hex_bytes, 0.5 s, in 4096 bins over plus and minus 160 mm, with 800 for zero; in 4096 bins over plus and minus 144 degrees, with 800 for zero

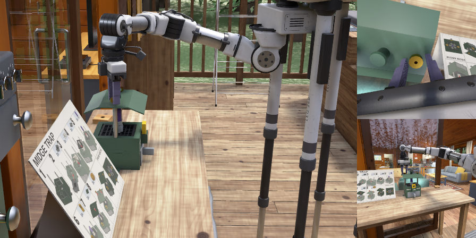R -191 465 1476, -1 100 0, 39 0 -92, 37. Base. Camera 1504, 0 34 94, 100 -1 0

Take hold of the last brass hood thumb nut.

8038008047F87FF46AA9C800800800
